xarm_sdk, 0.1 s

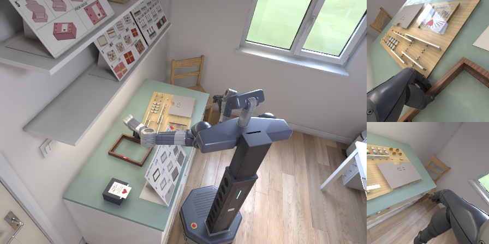R 487 -78 214, 0 0 -100, 100 0 0, 96, tips 15 -12 123, 21 106 124, 4 106 125, -13 107 122, -28 104 102. L 432 545 23, -19 19 -96, -68 68 27, 7, tips 16 -33 125, 21 -57 125, 4 -54 124, -12 -51 121, -28 -54 110. Base. Camera -768 655 1422, 66 -25 -70, -26 -96 9
right.set_servo_cartesian([487.2, -78.2, 213.5, -179.9, 0.1, 90.0])
right.set_gripper_position(850)
right.move_thumb(14.9, -12.0, 123.1)
right.move_index(21.1, 105.6, 124.2)
right.move_middle(3.9, 106.3, 125.3)
right.move_ring(-12.6, 106.7, 121.6)
right.move_little(-28.2, 104.4, 102.2)
left.set_servo_cartesian([432.2, 545.4, 23.2, 164.1, 0.0, -135.3])
left.set_gripper_position(64)
left.move_thumb(16.3, -33.3, 124.7)
left.move_index(20.6, -56.8, 124.8)
left.move_middle(4.0, -54.4, 124.5)
left.move_ring(-12.4, -50.9, 121.1)
left.move_little(-27.6, -53.5, 109.6)
base.move(0.0, 0.0, 0.0)

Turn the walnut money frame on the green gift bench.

right.set_servo_cartesian([487.1, -78.2, 213.4, -179.9, 0.1, 90.0])
left.set_servo_cartesian([431.5, 545.1, 22.9, 163.8, -0.1, -135.2])
left.set_gripper_position(81)
left.move_thumb(16.3, -32.3, 123.7)
left.move_index(20.6, -58.8, 124.8)
left.move_middle(3.8, -55.5, 124.5)
left.move_ring(-13.4, -53.9, 122.1)
left.move_little(-27.6, -55.5, 109.6)
base.move(0.0, -0.1, 0.0)
